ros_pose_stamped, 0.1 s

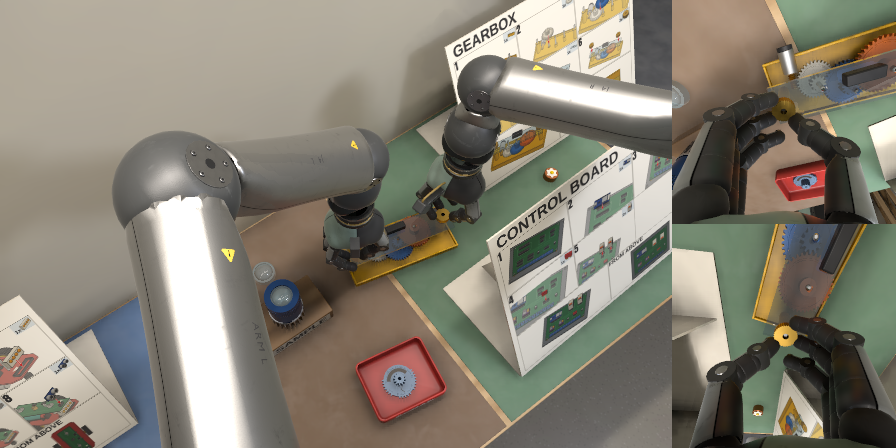R 586 -98 70, 1 1 -100, 85 53 1, 13, tips 0 -14 144, 23 15 146, 0 17 147, -23 5 143. L 550 80 70, 0 0 -100, -24 -97 0, 11, tips 0 14 144, 23 -15 146, 0 -15 147, -23 -4 143. Base. Camera 157 172 961, 45 -7 -89, -25 -97 -5
right_pose: {position: {x: 0.5861, y: -0.0981, z: 0.0700}, orientation: {x: 0.487, y: 0.873, z: 0.008, w: 0.000}}
right_gripper: {position: 0.0135}
right_thumb: {thumb_x: 0.0000, thumb_y: -0.0138, thumb_z: 0.1436}
right_index: {index_x: 0.0230, index_y: 0.0147, index_z: 0.1465}
right_middle: {middle_x: 0.0000, middle_y: 0.0173, middle_z: 0.1471}
right_ring: {ring_x: -0.0230, ring_y: 0.0050, ring_z: 0.1425}
left_pose: {position: {x: 0.5503, y: 0.0804, z: 0.0698}, orientation: {x: -0.993, y: 0.120, z: 0.001, w: 0.002}}
left_gripper: {position: 0.0113}
left_thumb: {thumb_x: 0.0000, thumb_y: 0.0138, thumb_z: 0.1441}
left_index: {index_x: 0.0230, index_y: -0.0149, index_z: 0.1464}
left_middle: {middle_x: 0.0000, middle_y: -0.0152, middle_z: 0.1465}
left_ring: {ring_x: -0.0230, ring_y: -0.0045, ring_z: 0.1427}
base: {forward: 0.0000, left: 0.0000, turn_left: 0.000}

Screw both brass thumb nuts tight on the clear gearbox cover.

right_pose: {position: {x: 0.5857, y: -0.0988, z: 0.0704}, orientation: {x: 0.547, y: 0.837, z: 0.003, w: -0.001}}
right_gripper: {position: 0.0146}
right_thumb: {thumb_x: 0.0000, thumb_y: -0.0138, thumb_z: 0.1427}
right_index: {index_x: 0.0230, index_y: 0.0151, index_z: 0.1469}
right_middle: {middle_x: 0.0000, middle_y: 0.0177, middle_z: 0.1476}
right_ring: {ring_x: -0.0230, ring_y: 0.0060, ring_z: 0.1425}
left_pose: {position: {x: 0.5516, y: 0.0816, z: 0.0705}, orientation: {x: -0.982, y: 0.189, z: 0.001, w: 0.000}}
left_gripper: {position: 0.0123}
left_thumb: {thumb_x: 0.0000, thumb_y: 0.0141, thumb_z: 0.1437}
left_index: {index_x: 0.0230, index_y: -0.0151, index_z: 0.1469}
left_middle: {middle_x: 0.0000, middle_y: -0.0159, middle_z: 0.1465}
left_ring: {ring_x: -0.0230, ring_y: -0.0047, ring_z: 0.1426}
base: {forward: 0.0001, left: 0.0000, turn_left: 0.000}
